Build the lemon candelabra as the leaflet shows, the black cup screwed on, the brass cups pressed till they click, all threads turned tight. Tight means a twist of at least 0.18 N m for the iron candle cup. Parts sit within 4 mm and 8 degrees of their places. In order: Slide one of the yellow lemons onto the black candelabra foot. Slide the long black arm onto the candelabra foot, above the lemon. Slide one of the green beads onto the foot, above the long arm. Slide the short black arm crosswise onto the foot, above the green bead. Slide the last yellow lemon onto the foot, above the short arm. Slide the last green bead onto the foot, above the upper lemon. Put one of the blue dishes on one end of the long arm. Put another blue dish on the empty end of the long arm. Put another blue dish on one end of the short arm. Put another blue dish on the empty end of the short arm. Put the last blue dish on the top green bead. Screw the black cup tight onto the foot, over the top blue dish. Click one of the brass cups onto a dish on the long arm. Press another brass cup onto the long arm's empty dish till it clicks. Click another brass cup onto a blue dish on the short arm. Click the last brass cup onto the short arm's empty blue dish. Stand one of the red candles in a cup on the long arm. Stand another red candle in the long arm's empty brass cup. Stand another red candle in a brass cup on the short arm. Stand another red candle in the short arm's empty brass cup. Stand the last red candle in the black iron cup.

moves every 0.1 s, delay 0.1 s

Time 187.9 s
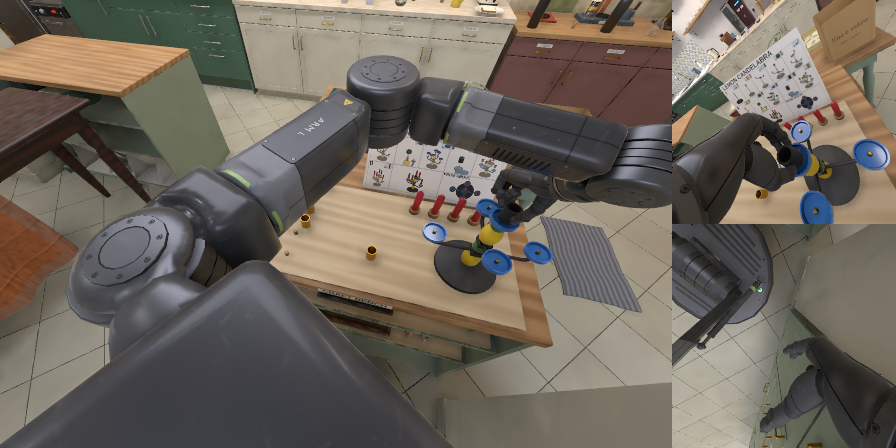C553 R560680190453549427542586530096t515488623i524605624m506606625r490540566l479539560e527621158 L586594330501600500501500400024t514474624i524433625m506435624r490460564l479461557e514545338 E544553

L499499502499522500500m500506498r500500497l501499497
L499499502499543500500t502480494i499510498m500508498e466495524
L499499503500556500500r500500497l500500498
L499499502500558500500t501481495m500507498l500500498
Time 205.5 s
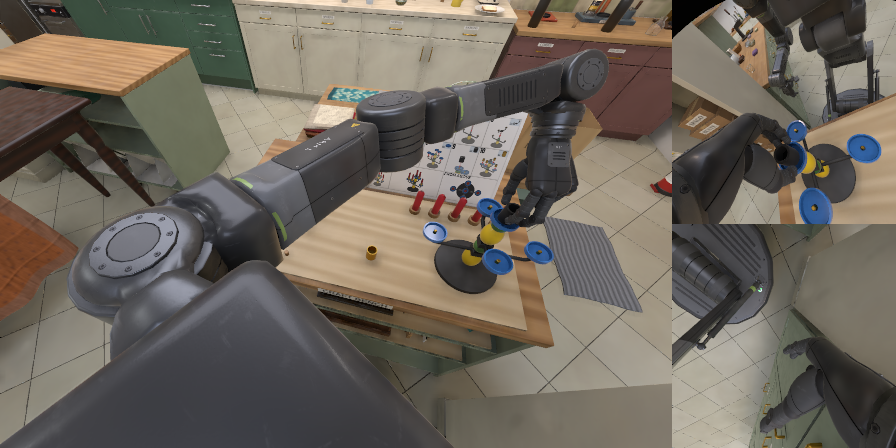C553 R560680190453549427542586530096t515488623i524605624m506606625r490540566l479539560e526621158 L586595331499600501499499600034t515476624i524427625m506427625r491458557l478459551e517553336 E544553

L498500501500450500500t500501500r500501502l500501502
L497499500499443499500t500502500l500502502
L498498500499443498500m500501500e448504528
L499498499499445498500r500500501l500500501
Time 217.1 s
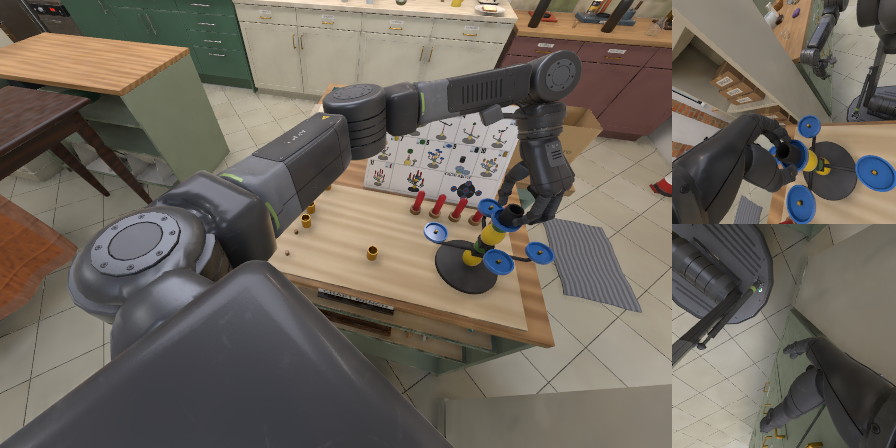C553 R560680190453549427542586530096t515488623i524605624m506606625r490540566l479539560e527621158 L587595331500600502465498594034t516476624i525425626m506427626r490459558l478459552e507555343 E544553

L500498499i499499499r500501503l500500502
L499498499499499500500i499502500m500501500r500501506l501502503
L499498499499493500500i500504500l501501505
L499499499499486499500i500503500r500500504
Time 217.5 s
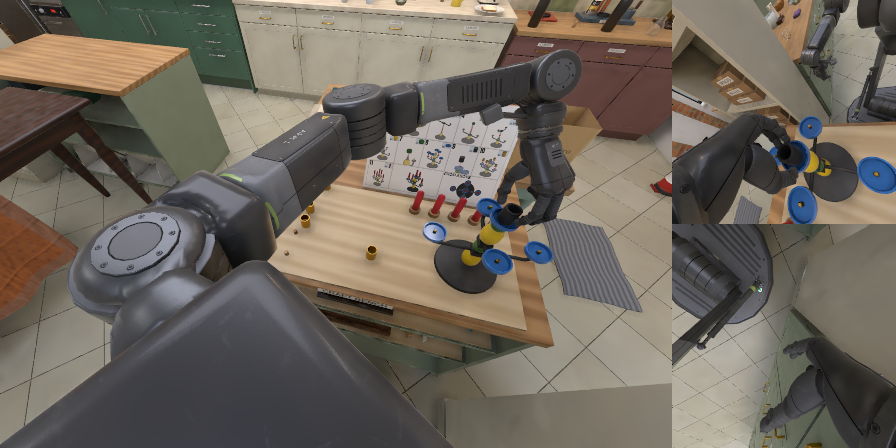C553 R560680190453549427542586530096t515488623i524605624m506606625r490540566l479539560e527621158 L587594330500600501462499593037t515479624i524426626m506427625r490460563l479461556e506556344 E544553

L499499499499481499500l500500503
L499500499499480500500r500500502
L500500498499480500500l500500502
L500500498499479500500
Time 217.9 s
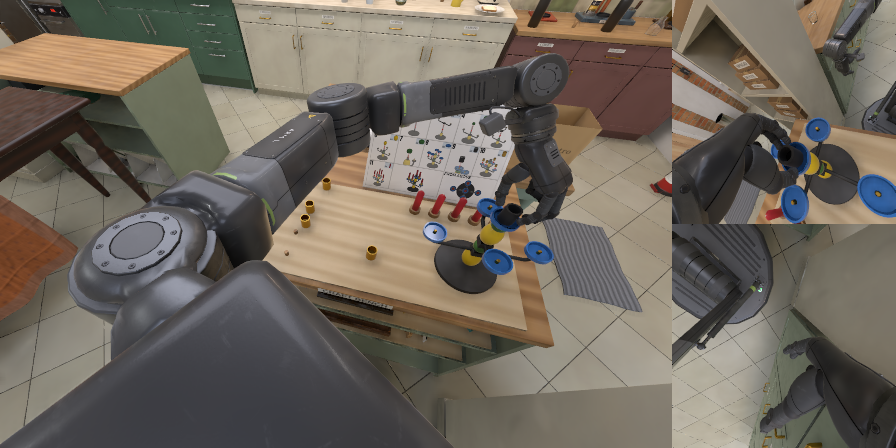C553 R560680190453549427542586530096t515488623i524605624m506606625r490540566l479539560e527621158 L587594330500600500439500579036t515479624i524427625m506428625r490460565l479461559e499557348 E544553

L500499499499469500500
L499499500500458500500e470489513
L499499500500452499500
L499499499500452499500
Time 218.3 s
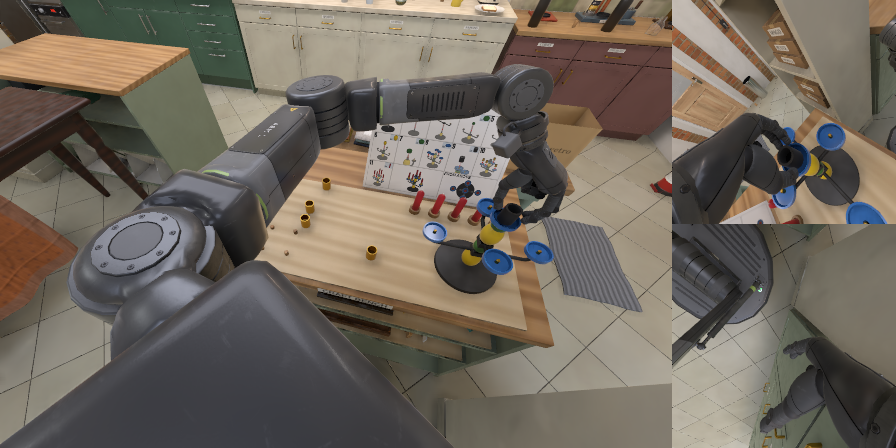C553 R560680190453549427542586530096t515488623i524605624m506606625r490540566l479539560e527621158 L586594329500600500412500547036t515479624i524427625m506428625r490460566l479461560e492556351 E544553

L500500498499453500500t500497501i500504500m500504500e492493503
L501499498499451500500t500492501i500510500m500509500e505510498
L501500500500451500500t500489500i500511500m500510500e513517495
L501498501500466499500t500493498i499503499m500503499l500500499
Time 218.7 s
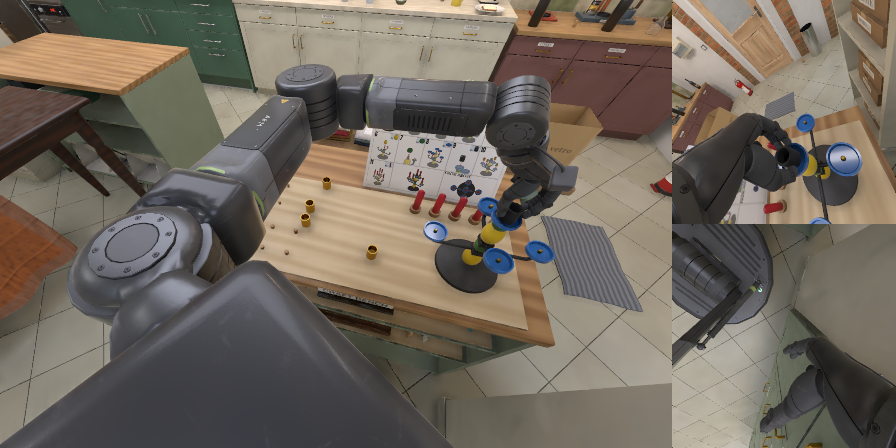C553 R560679190453549427542586530096t515488623i524605624m506606625r490540566l479539560e527621158 L587594329500600500403500475026t515474625i524435626m506432626r490460566l479461560e490555352 E544553

L500500501500484500500t502482494i498505497m500508496r500499498l500500498
Lt505470488i498510495m499513493r500500497l501500497
L500500501t506468487i498513495m499514493
Lt506468487i498514495m499515493r500500497l501499498
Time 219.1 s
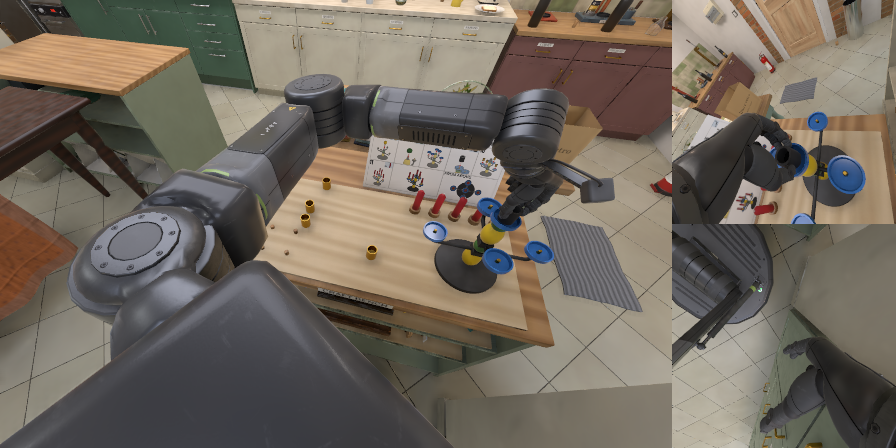C553 R560680190453549427542586530096t515488623i524605624m506606625r490540566l479539560e527621158 L586594329501600500407500462023t513472624i524435624m506433625r491460564l479461557e491555352 E544553

Lt507467486i497516495m500518493r500500497l500500498
Ll500500498
L501499501500503500500r500500497l500500498
L501499501500511500500
L501499501500517500500t507467487m499517493r499499497l500499498
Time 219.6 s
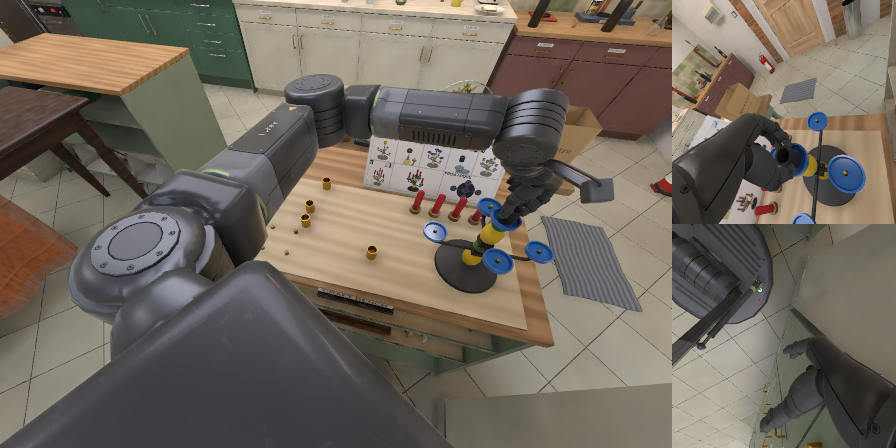C553 R560680190453549427542586530096t515488623i524605624m506606625r490540566l479539560e527621158 L587594329500600500406500465023t514472624i524435625m506434625r491460560l479460554e490556352 E544553

L501499501500520500500
L501499500500520500500t504468487i498515495m500515494l500499498
L500499500500520500500
L500499499500520500500t500469488m501512495r500499499
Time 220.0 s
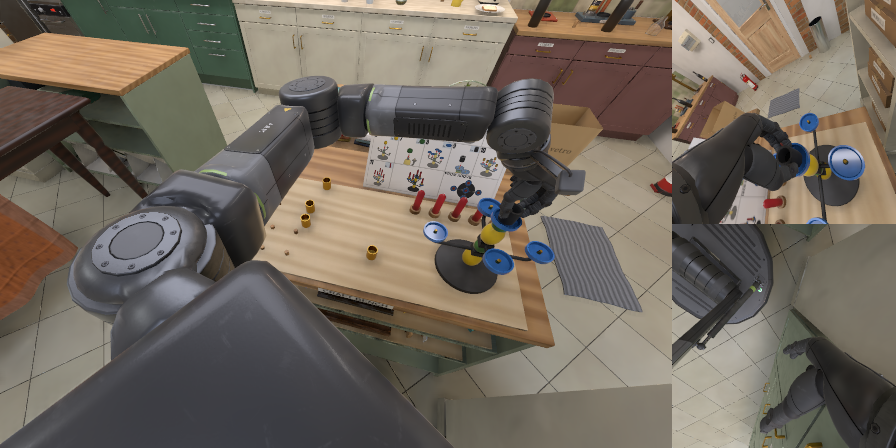C553 R560679190453549427542586530096t515488623i524605624m506606625r490540566l479539560e527621158 L587594329500600500401500488022t519472624i523435625m505436625r490459558l478459552e489556352 E544553

L500500498499521500500t498470488l500499499
L500499498499521500500t496471489r500499499
L500499498500521500500t495471489i498515495m500511495r500498499
L500499498500519500500t494472489
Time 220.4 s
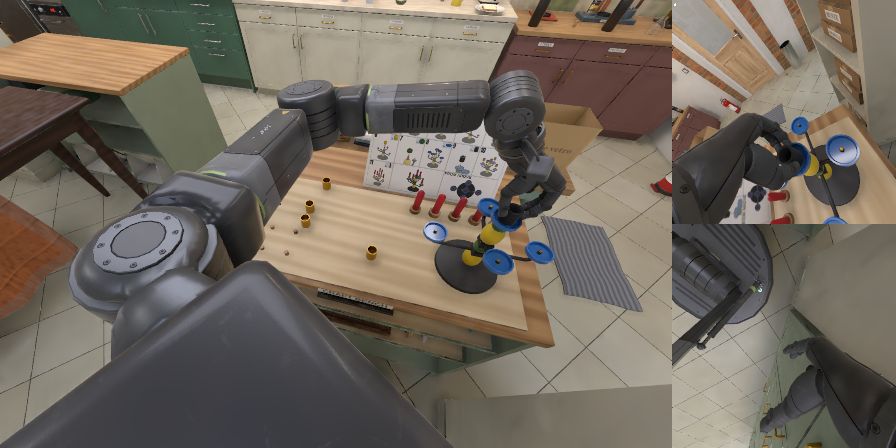C553 R560679190453549427542586530096t515488623i524605624m506606625r490540566l479539560e527621158 L586594329500600500402500519022t521472624i524434625m505436625r490458556l478458551e488558352 E544553

L500499498500514500500
L500499498500509500500
L500499498500508500500t493472489
L500499498499508500500
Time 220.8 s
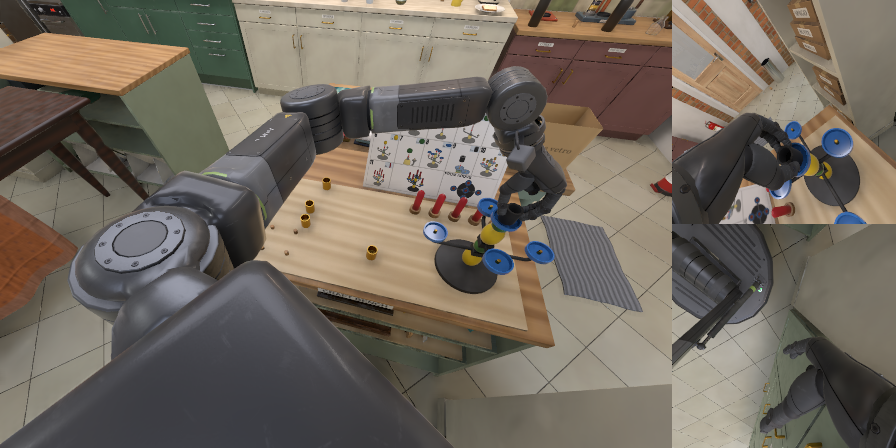C553 R560679190453549427542586530096t515488623i524605624m506606625r490540566l479539560e527621158 L587594329500600500406500534022t521472624i524434625m504436625r490457556l478458551e489559352 E544553

L500499498499508500500t491472489
L500499498500507500500e503498499
L500499498500507500500
L500499500500498500500t490472489
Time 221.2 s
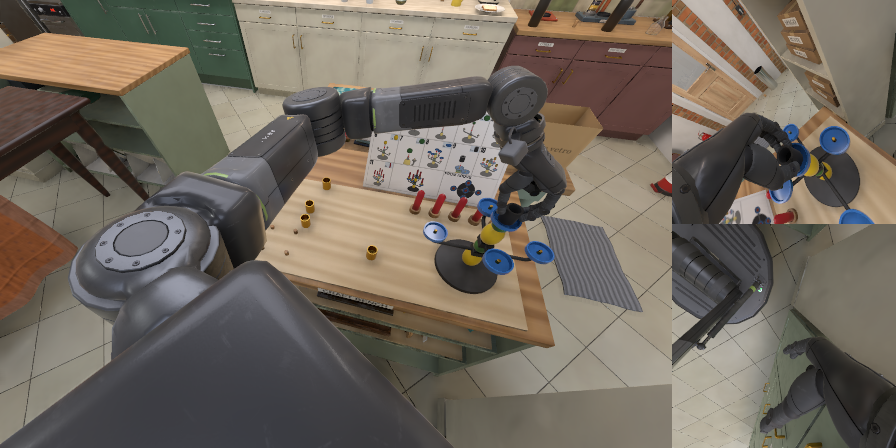C553 R560680190453549427542586530096t515488623i524605624m506606625r490540566l479539560e527621158 L587595329501600500410501544022t521472624i524434625m504436625r490457556l478458551e490560351 E544553

hold
hold
Lt490472489i498514496m502511495
hold
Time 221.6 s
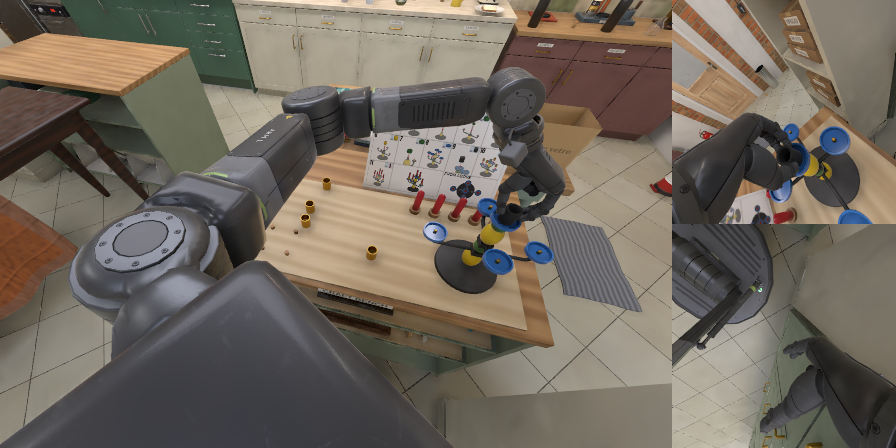C553 R560680190453549427542586530096t515488623i524605624m506606625r490540566l479539560e527621158 L587595330501600499409501541022t519472624i524434625m504436625r490457556l478458551e490560352 E544553

L500499500500500500500t495484496i499508498m501506498
L500499499500497500500t500498500i500501500m499501500
L500498499500495500500t501501500i500499500m499499500
L500497499
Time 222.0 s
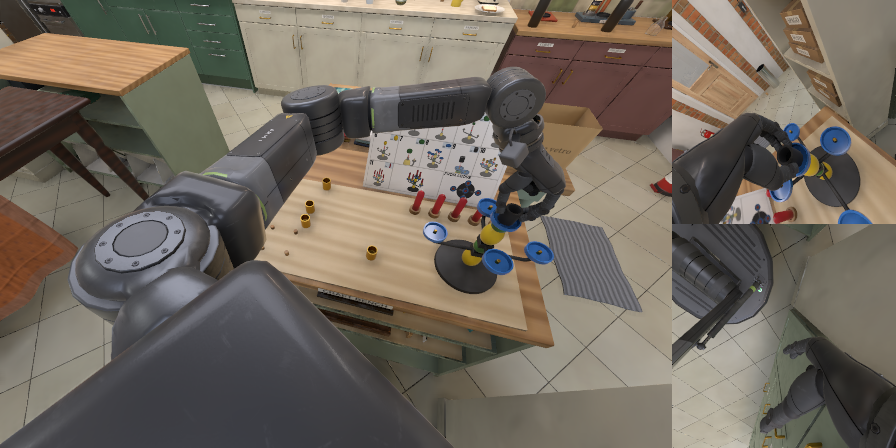C553 R560680190453549427542586530096t515488623i524605624m506606625r490540566l479539560e527621158 L587594329501600500407501538025t518474625i524433625m505435625r490457556l478458551e489559352 E544553

L500493500t501501499i500498499m500498499
L500486500t500501500i500497500m500498500
L493480503t499508500i500492500m500491500r500501502l500501501
L480479509t497509500i500492501m501491501r500502506l501502505
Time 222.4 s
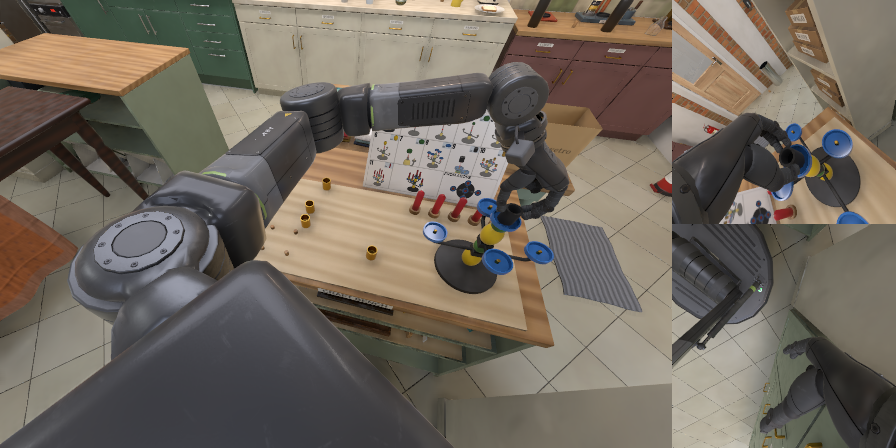C553 R560680190453549427542586530096t515488623i524605624m506606625r490540566l479539560e527621158 L587592329501600500407501536028t519476624i524431625m504433625r490457556l478458551e489558352 E544553

L465485517500499500500t497505500i500496500m501495500r500501504l500501503
L455496522t497500500m501499500r500503504l501502506
L449507524499499501500i500501500m501501500r500502504
L448513524499499501500
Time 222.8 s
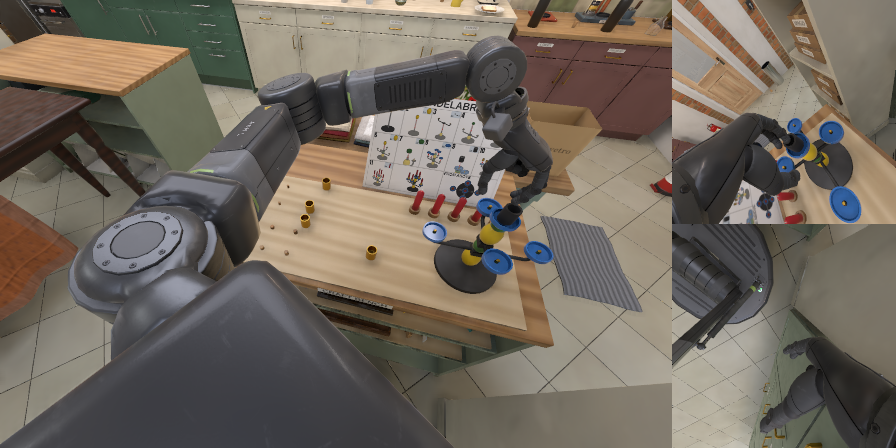C553 R560680190453549427542586530096t515488623i524605624m506606625r490540566l479539560e527621158 L572587336501600500406501535041t516482624i524425625m505425625r490460561l478460556e473558356 E544553

L449515523500498501500l500500502
L450516522r500500502
L450516522500499501500r500499501
L451516523500499501500r500499501e450499493
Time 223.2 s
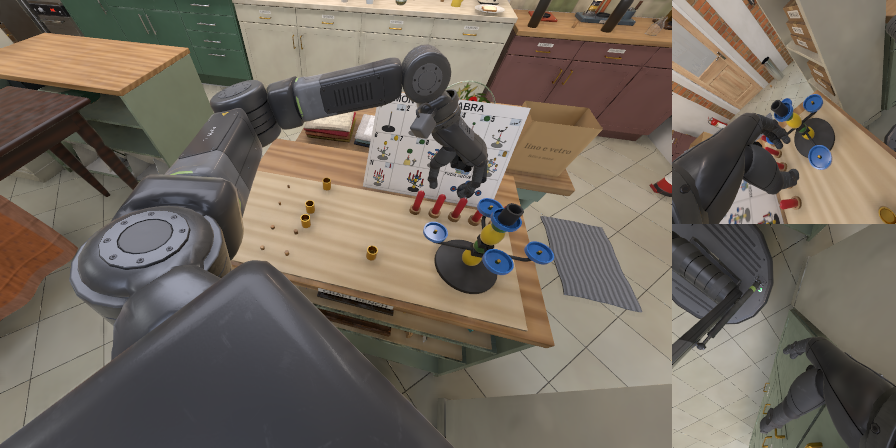C553 R560680190453549427542586530096t515488623i524605624m506606625r490540566l479539560e527621158 L552593345501600500406501533040t515481624i524425625m506426625r490461565l478461559e452561356 E544553

L451516523500498500500r500499501
L451515523
L451515523500499501500
L451516523500499501500
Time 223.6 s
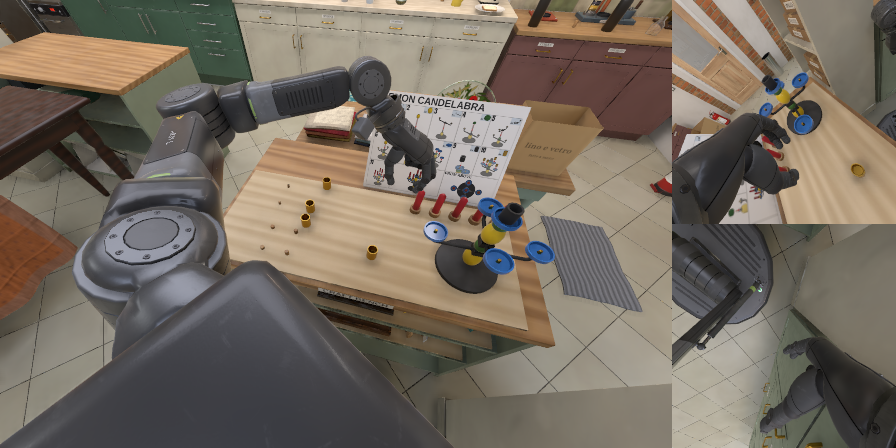C553 R560679190453549427542586530096t515488623i524605624m506606625r490540566l479539560e527621158 L532599354501600500405501531040t515481624i524425625m506426625r490460566l478461559e432560351 E544553

L452516522499498501500
L452516522
L451516523500498501500
L452518523
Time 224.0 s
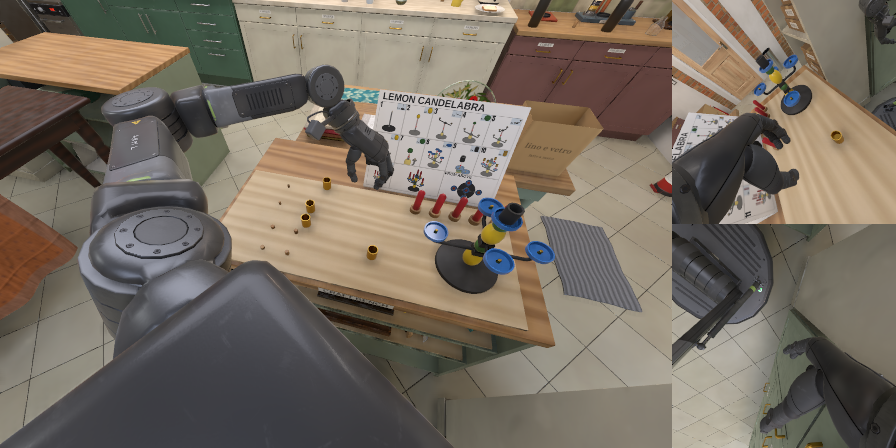C553 R560679190453549427542586530096t515488623i524605624m506606625r490540566l479539560e527621158 L512605363501600499404501529040t515481624i524425625m506426625r490460566l478461559e418557343 E544553

L454521522
L456526521500499500500
L459532520500498500500
L463537518500498501500
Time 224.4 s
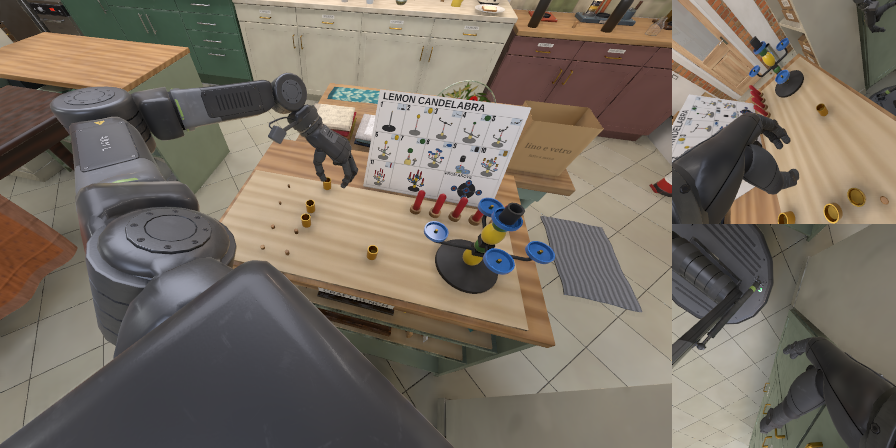C553 R561679190453549427542586530096t515488623i524605624m506606625r490540566l479539560e528621158 L493615372501600500404501528040t515481624i524425625m506426625r490460566l478461559e410553337 E544553

L468540515
L475540512500499501500
L483534508
L490525505
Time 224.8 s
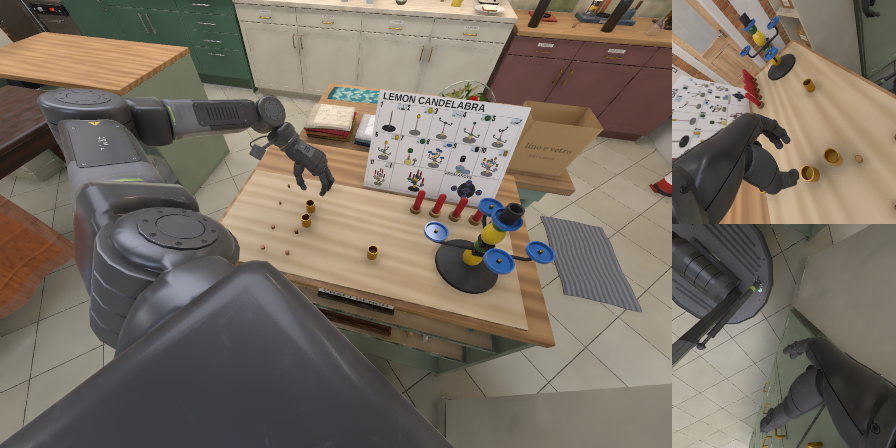C553 R561679190453549427542586530096t515488623i524605624m506606625r490540566l479539560e528621158 L481630378500600499403500526040t515481624i524425625m506426625r490460566l478461559e409555337 E544553

L496515503
L500508502
hold
L502501500
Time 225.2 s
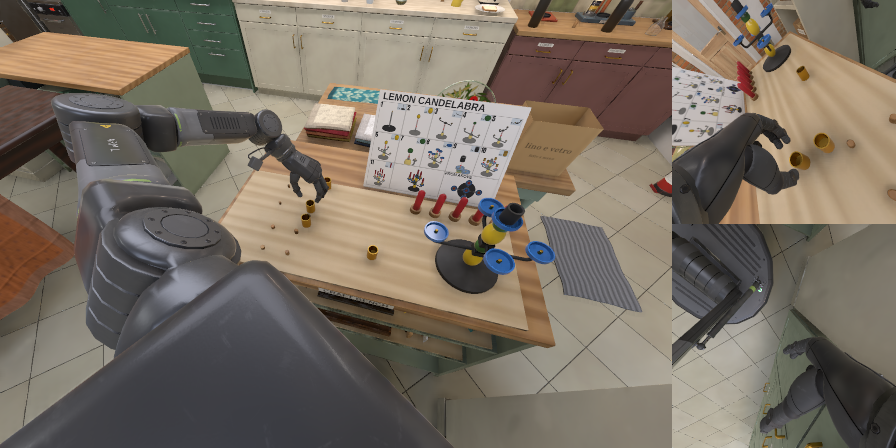C553 R561679190453549427542586530096t515488623i524605624m506606625r490540566l479539560e528621158 L479636379500600500403500526040t515481624i524425625m506426625r490460566l478461559e410556337 E544553

hold
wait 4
L503498500
hold
hold
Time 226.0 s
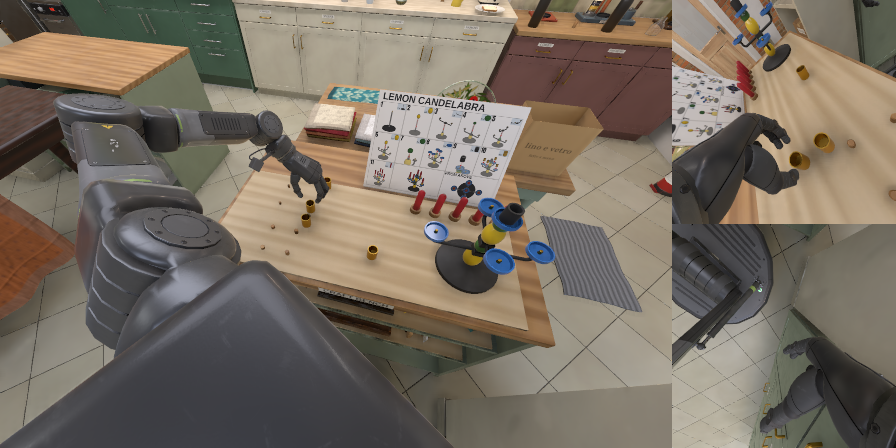C553 R561679190453549427542586530096t515488623i524605624m506606625r490540566l479539560e528621158 L479636379500600500403500526040t515481624i524425625m506426625r490460566l478461559e410556338 E544553

hold
L501506500t500499500i500501500m500501500
L501512500t500494499i500503499m500503499r500500499
L501519500500499500500t500498500i500502500m500502500r499500500
L501519500t500496500i500502500m500502500
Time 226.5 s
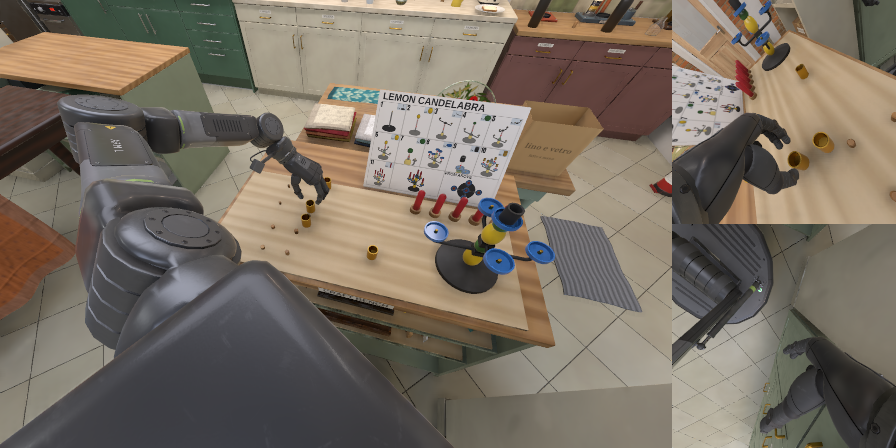C553 R561679190453549427542586530096t515488623i524605624m506606625r490540566l479539560e528621158 L479640379500600500403500526036t515478624i524427625m506428625r490460566l478461559e411558338 E544553

L501516500t500491498i499505499m500505499r500500498l501500498
L501510500t500497500i500504500m500504500r500500501l501500500
L501505500t500497500i500504500m500504500
Lt500505501m500503501r500500501
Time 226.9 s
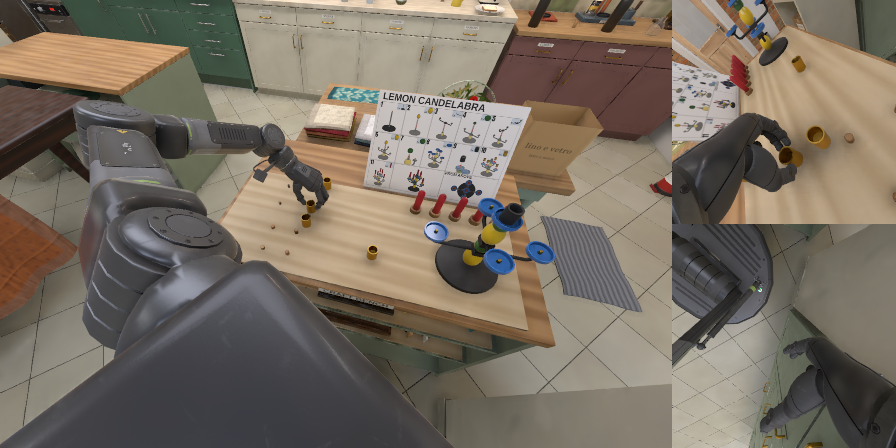C553 R561679190453549427542586530096t515488623i524605624m506606625r490540566l479539560e528621158 L479645379500600500403500525026t515472623i523431625m506432624r490460565l479461558e412559339 E544553

Li500504500m500504500l500500501
L501499500i500504500m500505500
Li500504500m500505500
Li500504500m500505500
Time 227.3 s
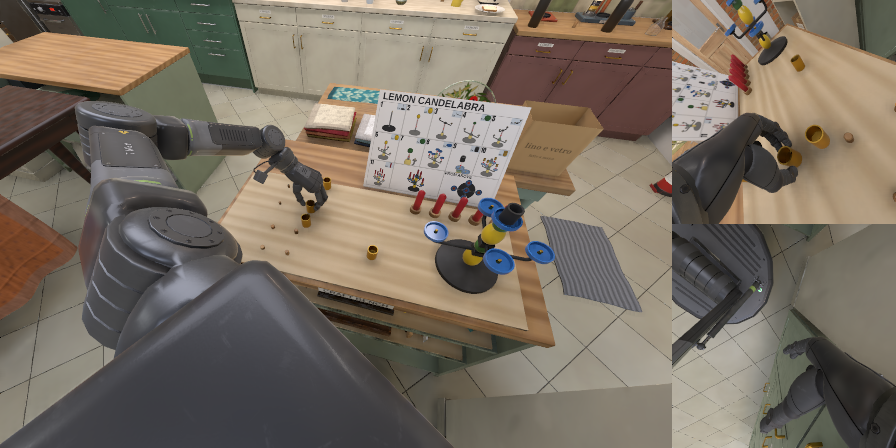C553 R561679190453549427542586530096t515488623i524605624m506606625r490540566l479539560e528621158 L479646379500600500403500525026t515477624i524435625m506436625r490460566l479461560e412560339 E544553

Li500504500m500505500
Li500504500m500501500
L501498500i500505500m500499500
L501496500t500495500i500501500m500502499
